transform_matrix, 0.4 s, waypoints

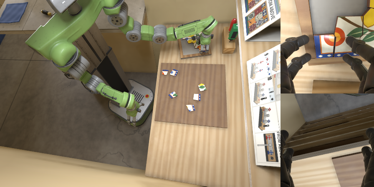R 392 -199 972, 0 0 -100, -19 98 0, 126, tips 18 -74 147, 18 74 147, -18 74 147, -18 -74 147. L 528 482 933, -4 7 -100, -53 84 8, 61, tips 18 38 147, 18 -38 146, -18 -38 146, -18 38 146. Base. Camera 754 -343 2050, -35 23 -91, 82 54 -18
right matrix: -0.982 -0.190 -0.002 0.392 -0.190 0.982 -0.004 -0.199 0.003 -0.003 -1.000 0.972; gripper: 0.126; thumb: 0.018 -0.074 0.147; index: 0.018 0.074 0.147; middle: -0.018 0.074 0.147; ring: -0.018 -0.074 0.147
left matrix: -0.845 -0.533 -0.044 0.528 -0.535 0.842 0.067 0.482 0.002 0.080 -0.997 0.933; gripper: 0.061; thumb: 0.018 0.038 0.147; index: 0.018 -0.038 0.146; middle: -0.018 -0.038 0.146; ring: -0.018 0.038 0.146
base: 0.000 0.000 0.000

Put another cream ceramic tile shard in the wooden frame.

right matrix: -0.982 -0.190 -0.002 0.392 -0.190 0.982 -0.003 -0.200 0.002 -0.003 -1.000 0.972
left matrix: -0.993 -0.117 -0.034 0.484 -0.119 0.992 0.052 0.397 0.028 0.056 -0.998 0.936; gripper: 0.062; thumb: 0.018 0.039 0.147; index: 0.018 -0.039 0.146; middle: -0.018 -0.039 0.146
